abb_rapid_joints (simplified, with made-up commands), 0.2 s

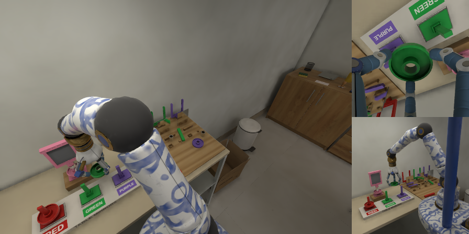R joints -21 23 0 101 -1 56 -8, 484 161 1036, 0 -1 -100, 87 49 0, 67, tips 0 -41 146, 37 21 146, -36 21 146. Torso joints 584. Base. Camera 9 101 1618, 62 -45 -65, -59 -81 0
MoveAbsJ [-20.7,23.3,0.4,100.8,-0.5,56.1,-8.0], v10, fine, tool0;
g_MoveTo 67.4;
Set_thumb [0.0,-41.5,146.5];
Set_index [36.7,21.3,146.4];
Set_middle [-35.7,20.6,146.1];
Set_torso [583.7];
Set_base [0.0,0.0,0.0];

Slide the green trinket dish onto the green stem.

MoveAbsJ [-24.4,27.8,1.4,94.6,-0.8,57.4,-3.3], v300, fine, tool0;
g_MoveTo 52.6;
Set_thumb [0.0,-33.8,145.2];
Set_index [26.7,14.3,143.4];
Set_middle [-27.7,14.6,144.1];
Set_base [0.0,-0.2,0.0];
